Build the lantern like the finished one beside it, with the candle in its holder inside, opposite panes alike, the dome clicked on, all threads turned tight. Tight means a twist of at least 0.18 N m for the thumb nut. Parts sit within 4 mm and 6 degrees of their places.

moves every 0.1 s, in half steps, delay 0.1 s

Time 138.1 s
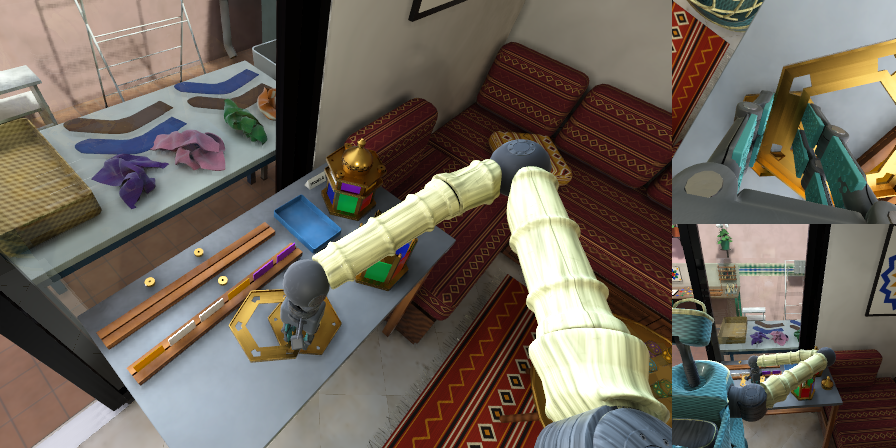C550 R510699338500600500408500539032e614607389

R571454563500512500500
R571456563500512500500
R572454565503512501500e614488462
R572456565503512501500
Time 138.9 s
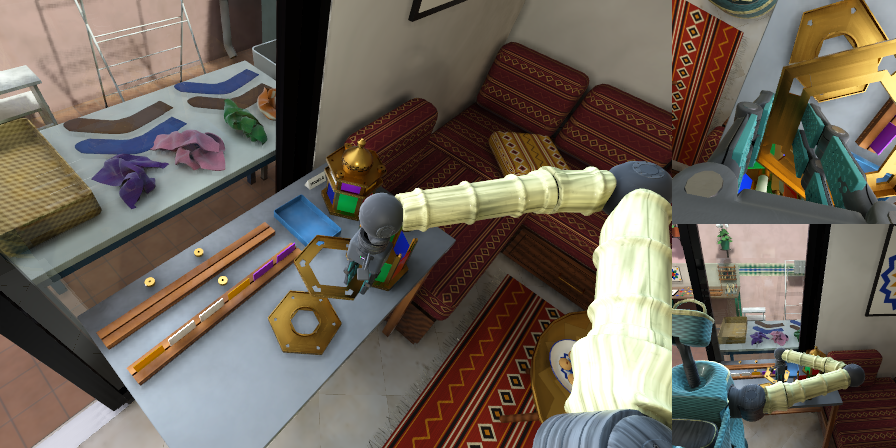C550 R541683366500600499415500553032e657602374

R578492570502512499500
R578496570503512501500
R573498566503512501500
R568498562502510499500
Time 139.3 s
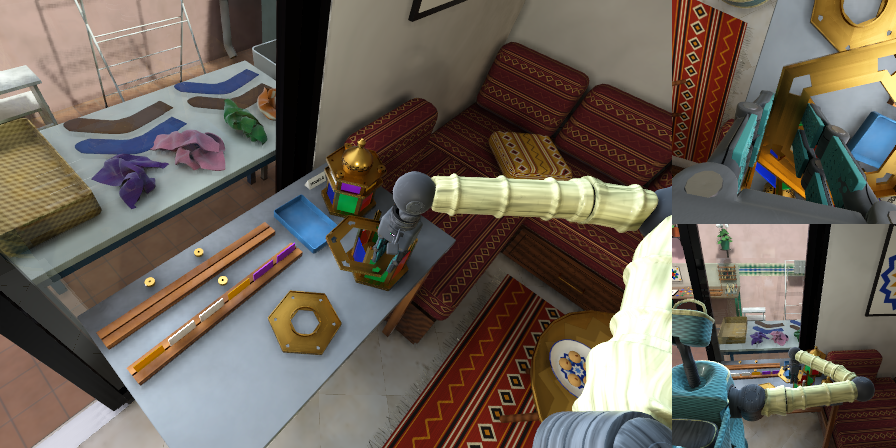C550 R561681383500600499421500562032e677605359

R560498554502508499500
R550496546503508501500
R538496535503506501500
R529498526502504499500
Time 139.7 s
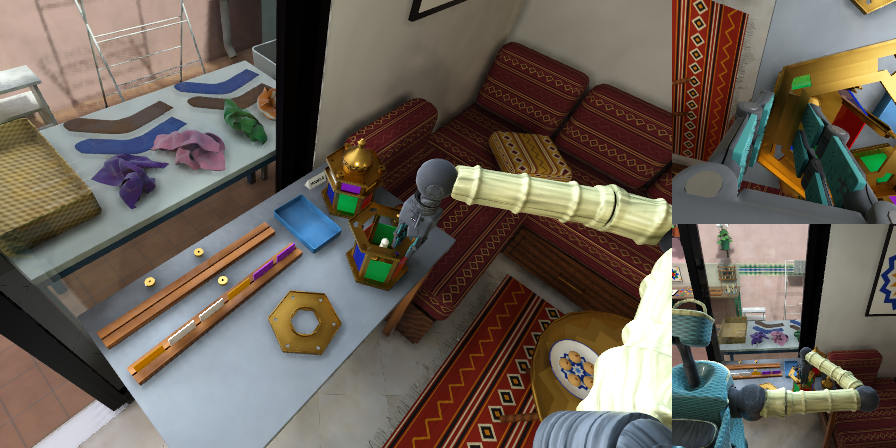C550 R572681394500600500425500566032e684608353

R517506515
R507512507501502502500
R502510503
hold
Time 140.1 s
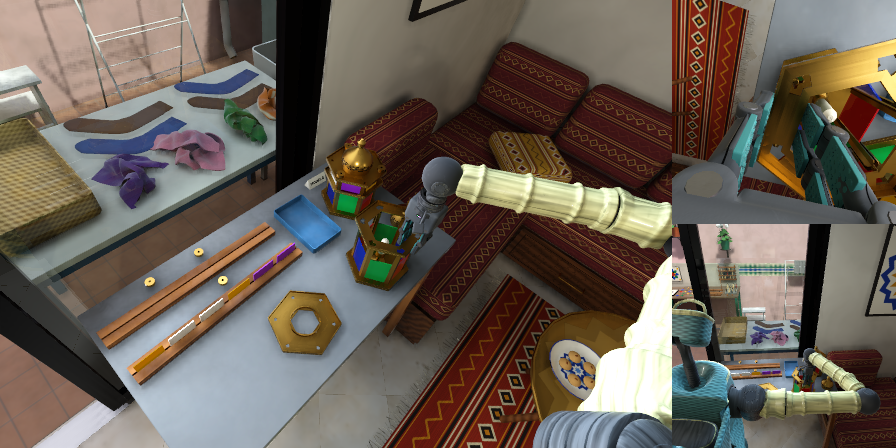C550 R575683396500600499426500567032e685608352

hold
hold
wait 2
R501500497
R501504497
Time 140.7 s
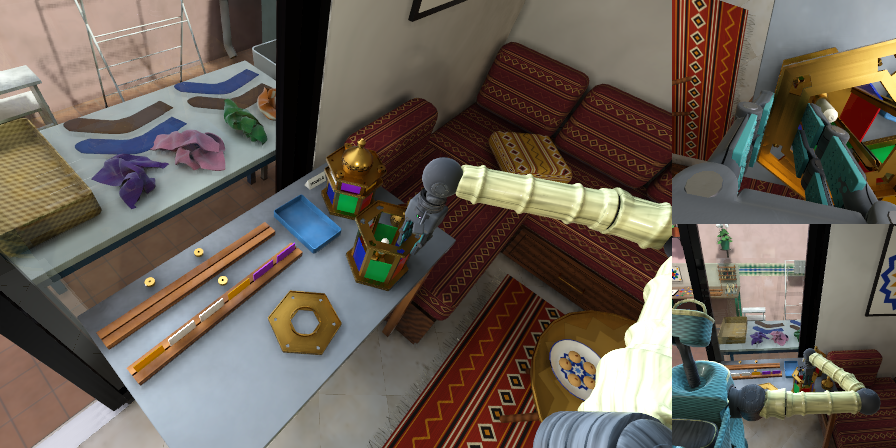C550 R575684396500600500426500567032e686608352

R501508497
R499508498
R499508498
R499508498
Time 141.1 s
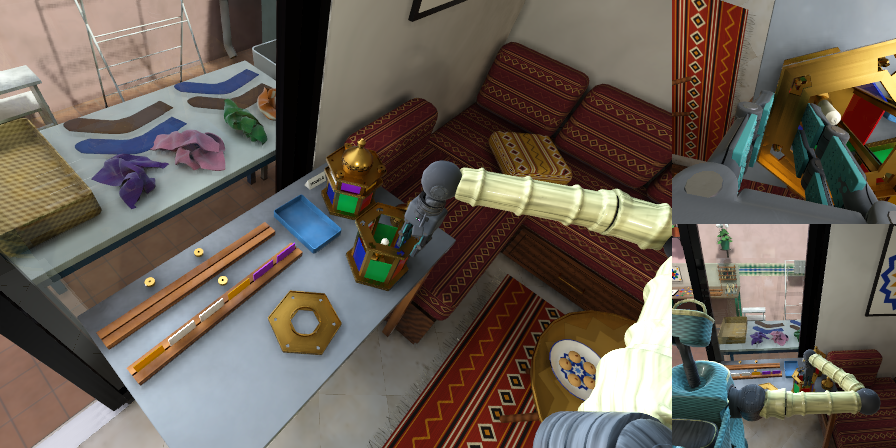C550 R575686396500600500426500567032e685608352

R499508498
R499506498
R499506498
R499508498
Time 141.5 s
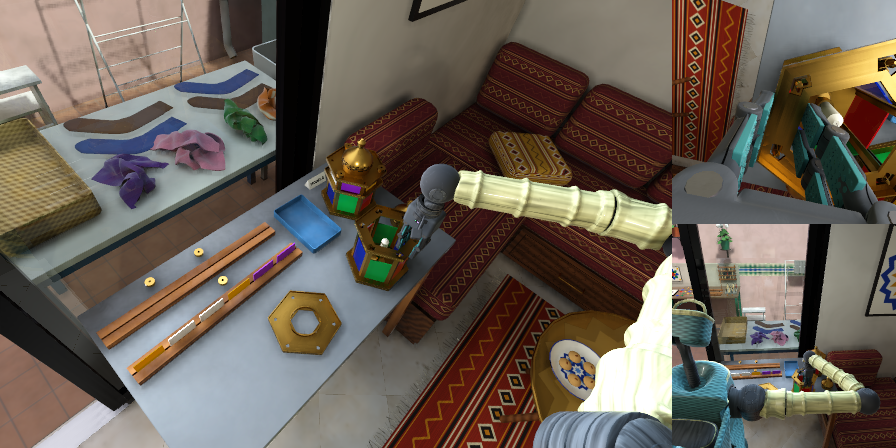C550 R575689396500600500426500567032e685608352

R499508498
R499506498
R499502498
hold
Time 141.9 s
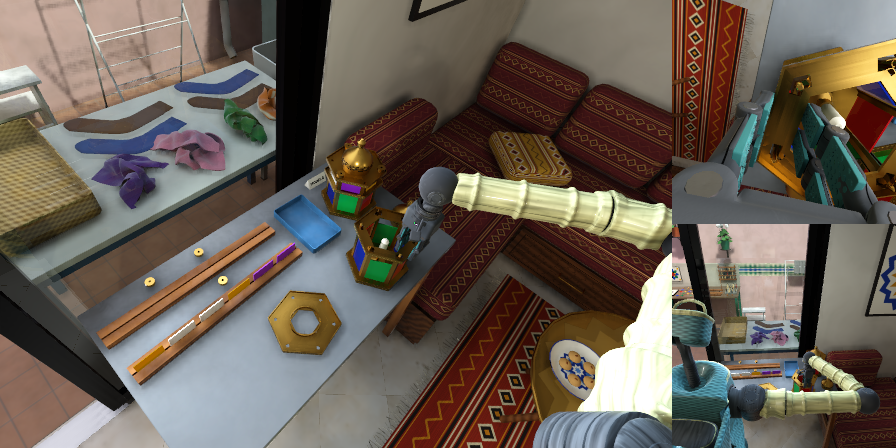C550 R575690396500600499426500567032e685608352

hold
R499516498
R499534498
R500534500
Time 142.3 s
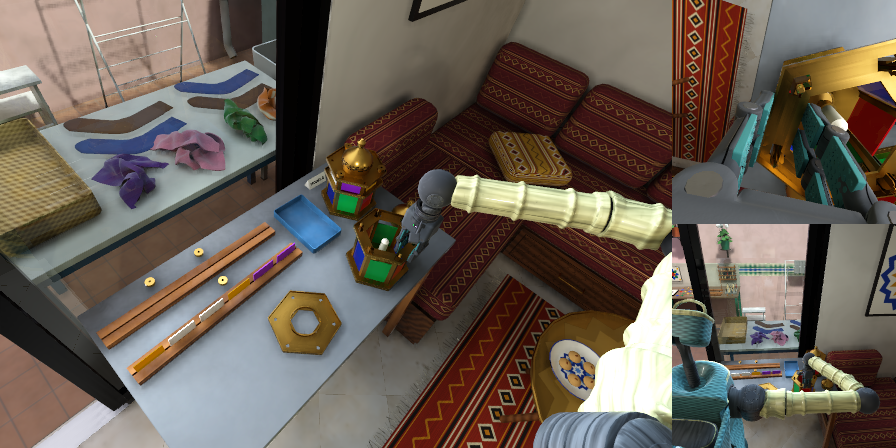C550 R575695396500600499426501567032e684609353

R500524500
R499518498
R499514498
R499508498
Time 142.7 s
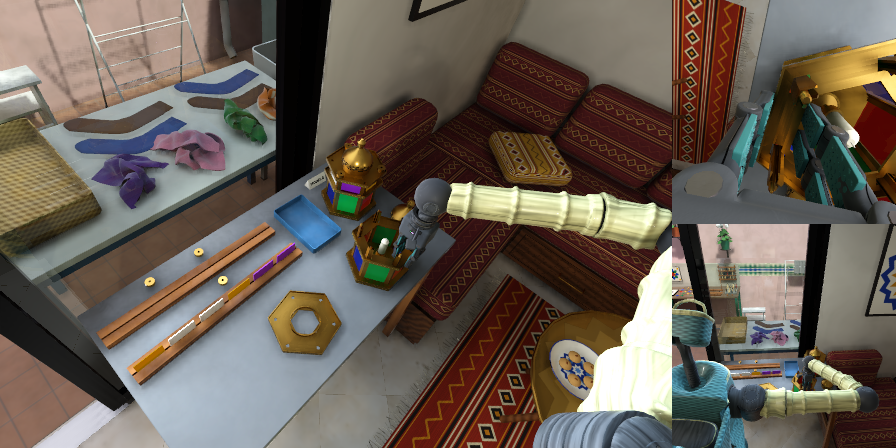C550 R575699396500600499426500567032e683609354

hold
hold
hold
R499498498500500500512
hold
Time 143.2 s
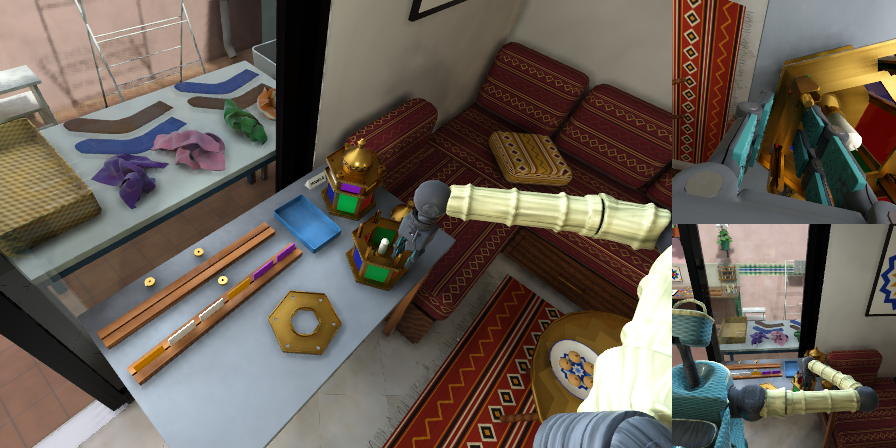C550 R575700396500600500426500567032e683609354

hold
hold
hold
hold
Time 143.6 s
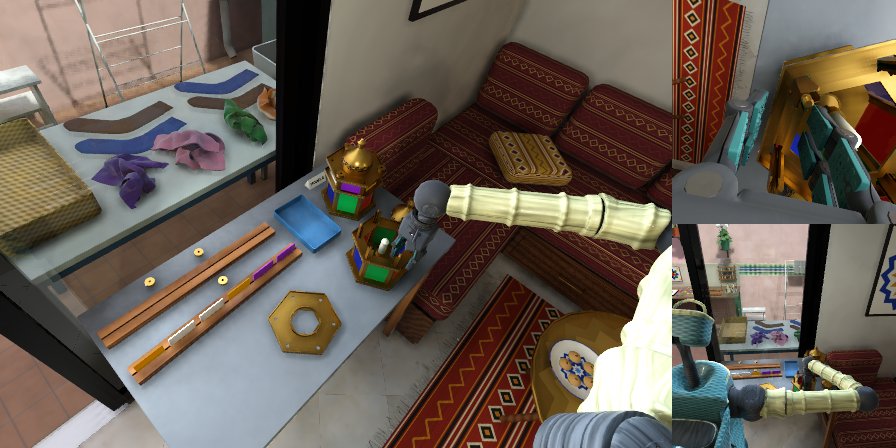C550 R575700396500600500426500567044e683609354

R497478499
R497454499
R500434500
R499424498
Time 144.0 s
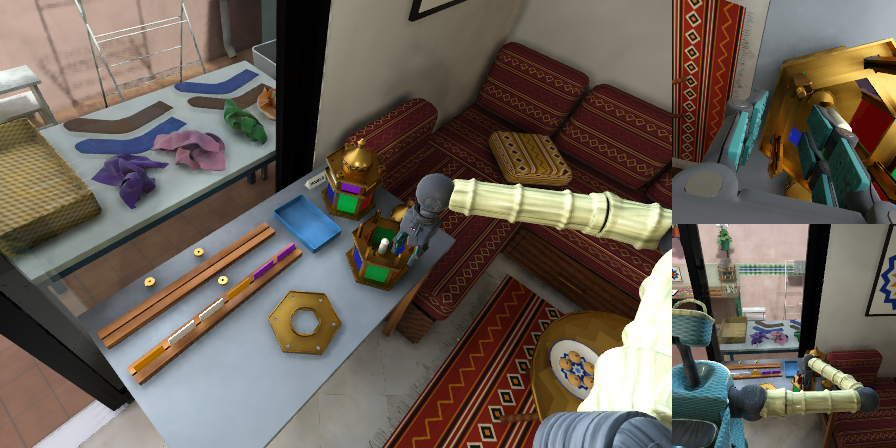C550 R575691397500600500426500567044e685608353

R496428498
R490438499
R479452502
R466464503
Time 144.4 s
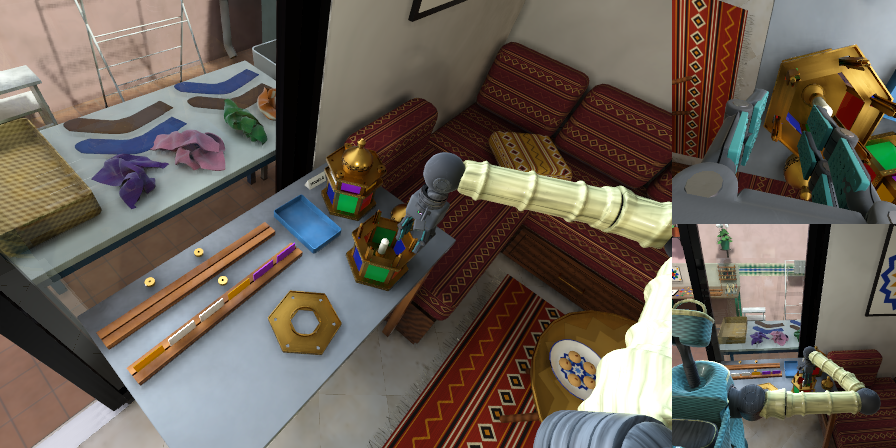C550 R573677397500600500426500567044e685607353

R453478505
R441490506500500500497
R427500506e441484552
R416504508500498500495e431488556
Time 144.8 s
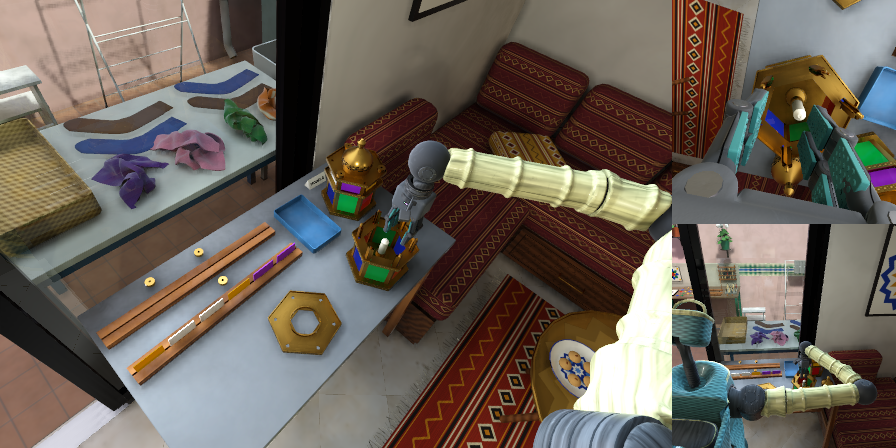C550 R560675398500600500426500567041e674603362

R405510509
R399512510
R397516509
R400522509501500502497
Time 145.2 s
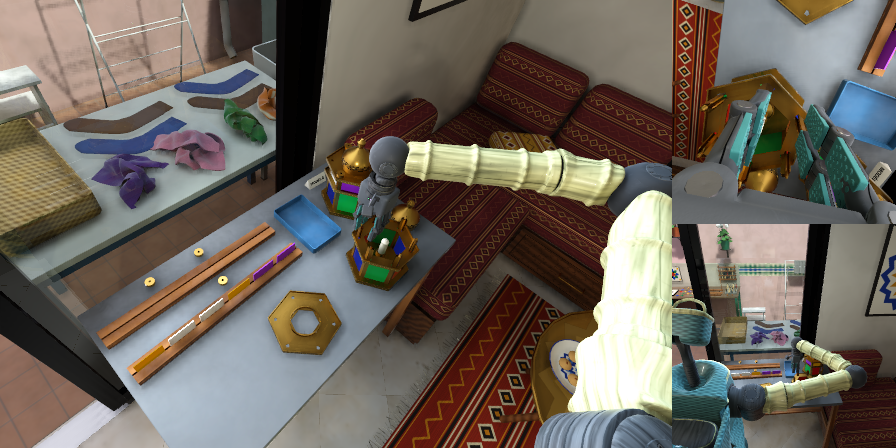C550 R539678400500600499426501567039e654600375

R403532510
R403540510e404506540
R407548509502498499500e408514535
R413554508503498501496e409520530
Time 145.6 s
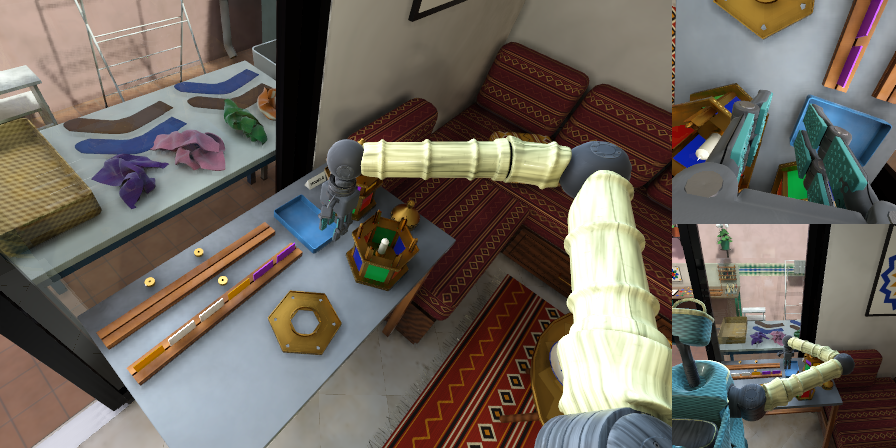C550 R517687402501600499425501566036e632601384

R418560507
R423562508501500502500
R431558508
R440552507
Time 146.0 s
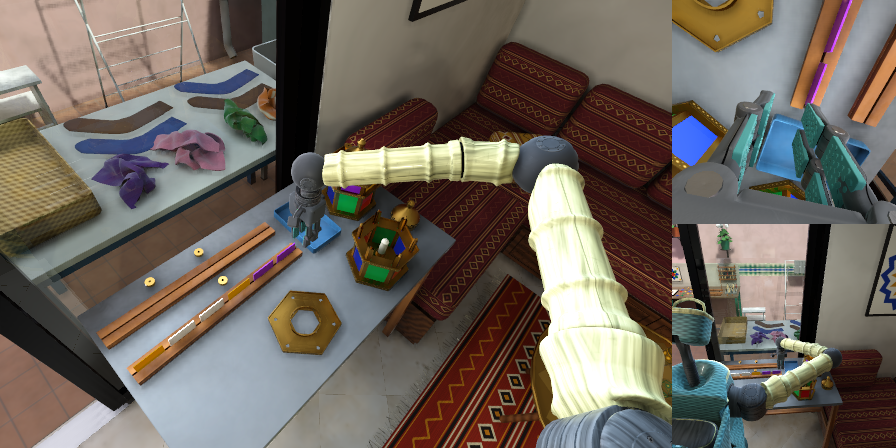C550 R500700404501600499425501566032e613605389

R453542505e451522506
R467534505501498502497e466520503
R481528503501498502497e479516502
R489526502501500502497e488510501
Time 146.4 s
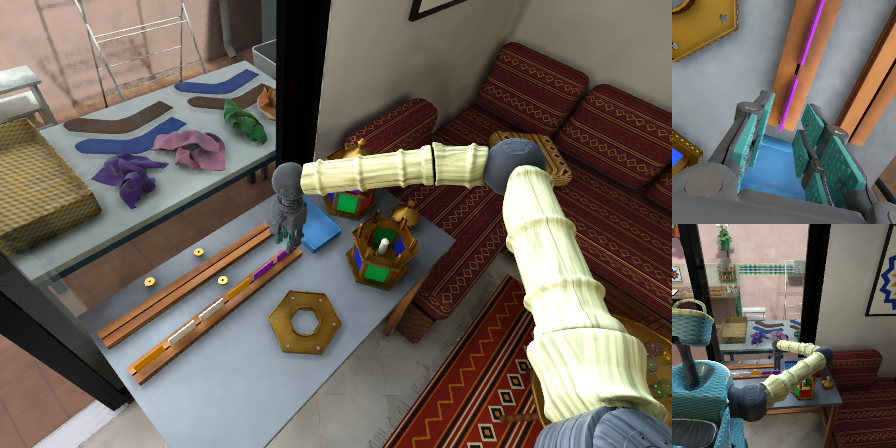C550 R492708405500600500424500565029e604609390

R494518499e493508500
R499504498e500502500
Re504504499
hold
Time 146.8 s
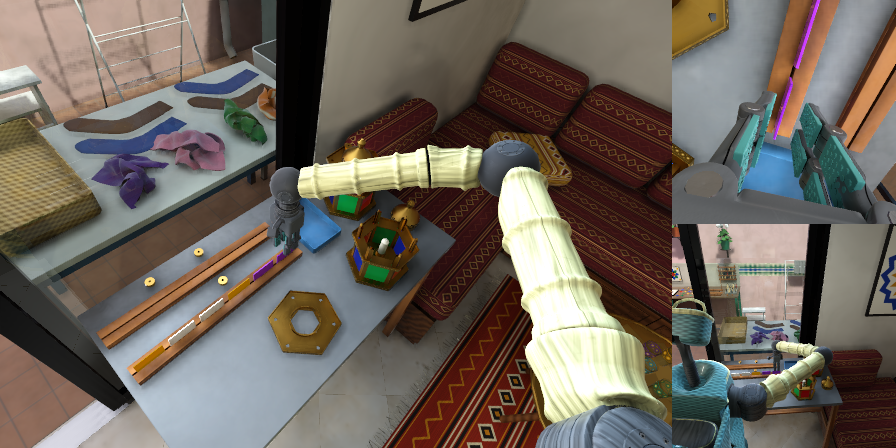C550 R491711405500600500425500566029e603611390

hold
R500500500
hold
hold
R502512499
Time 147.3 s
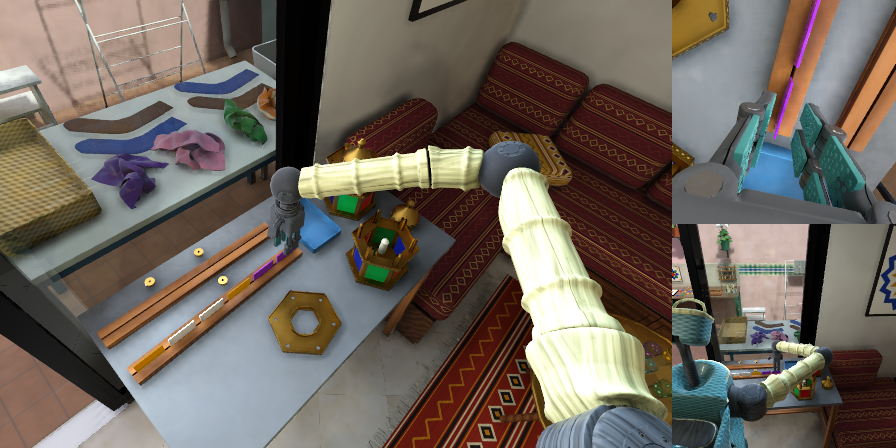C550 R491711405500600500425500566029e603611390

R499524498
R499532498
R499532498
R501528497
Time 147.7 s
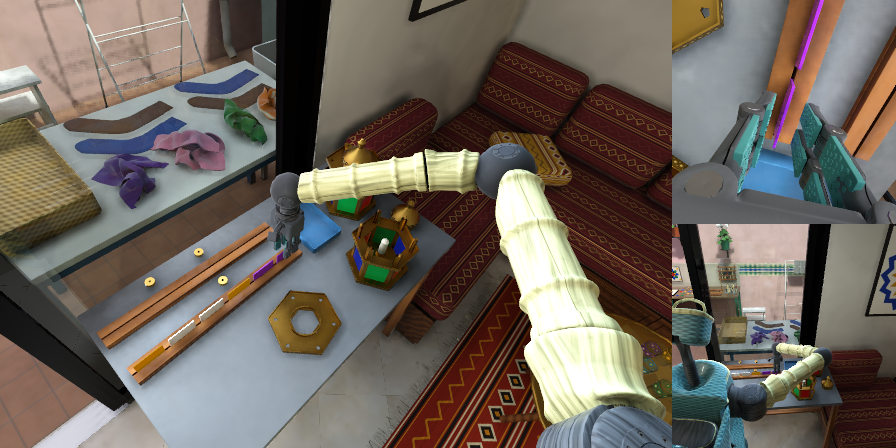C550 R491717405500600500425500566029e601613390

R499522498
R499512498
hold
hold
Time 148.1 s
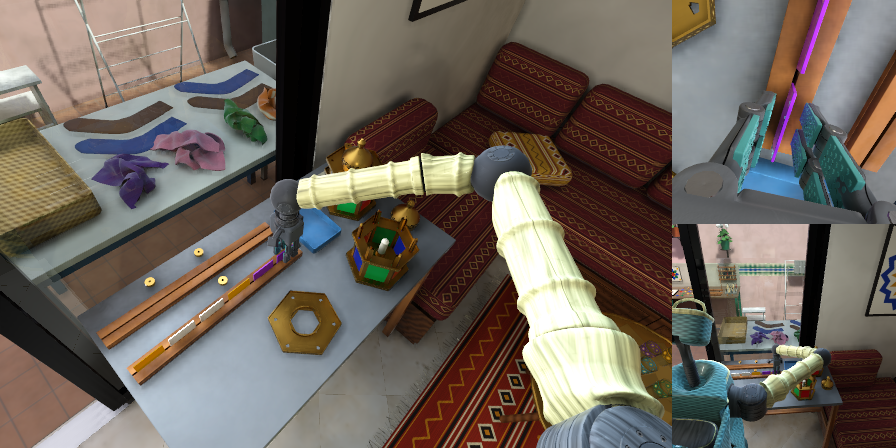C550 R491720405500600500425500566029e600614390

R502500499500500500471
hold
hold
R499498498
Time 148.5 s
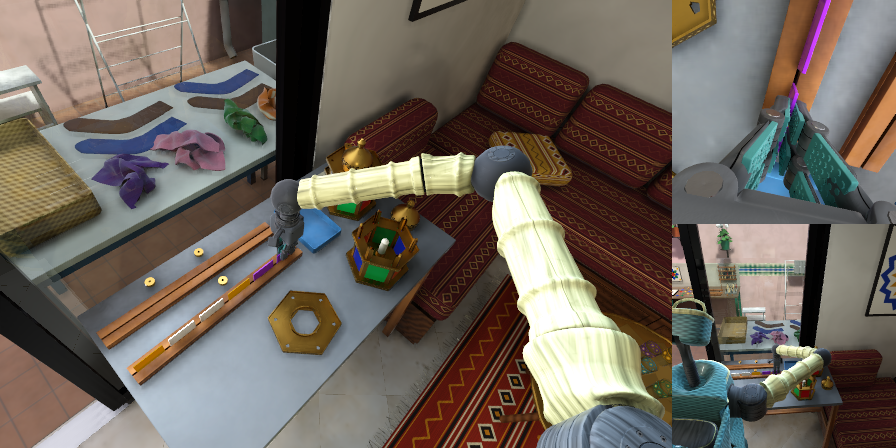C550 R491720405500600500425500566002e601614390

hold
hold
hold
R500478500e507498500
R502456499e514488500
